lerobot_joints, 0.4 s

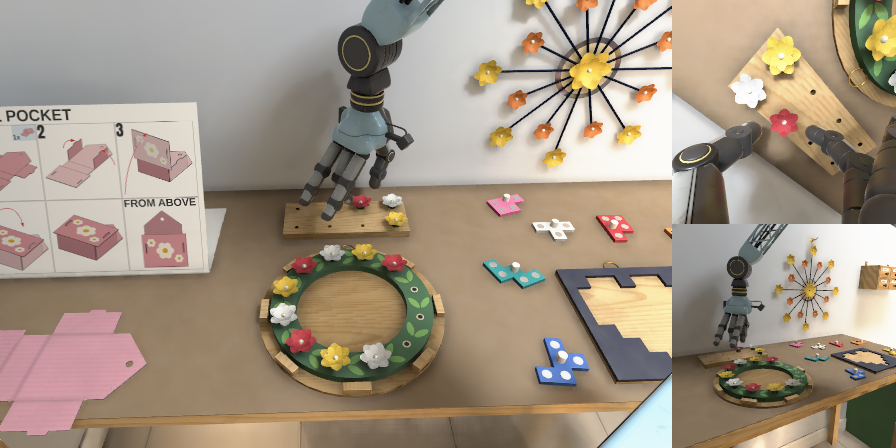R joints 21 51 25 98 -29 37 -81, 750 -34 68, 0 3 -100, -17 99 3, 54, tips 0 -40 176, 30 124 158, 0 37 178, -30 125 157. Torso joints 500. Camera 162 425 593, 64 -43 -64, -56 -83 -1
{"j1.pos": 21.3, "j2.pos": 50.7, "j3.pos": 24.7, "j4.pos": 98.4, "j5.pos": -29.2, "j6.pos": 37.4, "j7.pos": -80.8, "grip.pos": 36, "thumb_x.pos": 0.0, "thumb_y.pos": -40.1, "thumb_z.pos": 176.2, "index_x.pos": 30.3, "index_y.pos": 123.5, "index_z.pos": 158.1, "middle_x.pos": 0.0, "middle_y.pos": 37.3, "middle_z.pos": 178.3, "ring_x.pos": -30.3, "ring_y.pos": 125.2, "ring_z.pos": 156.5, "t1.pos": 499.7}

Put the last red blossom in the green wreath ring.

{"j1.pos": 20.6, "j2.pos": 52.2, "j3.pos": 23.8, "j4.pos": 98.3, "j5.pos": -29.9, "j6.pos": 35.8, "j7.pos": -80.2, "grip.pos": 36, "thumb_x.pos": 0.0, "thumb_y.pos": -40.6, "thumb_z.pos": 176.2, "index_x.pos": 30.3, "index_y.pos": 125.1, "index_z.pos": 156.6, "middle_x.pos": 0.0, "middle_y.pos": 37.2, "middle_z.pos": 178.2, "ring_x.pos": -30.3, "ring_y.pos": 125.1, "ring_z.pos": 156.7, "t1.pos": 499.7}
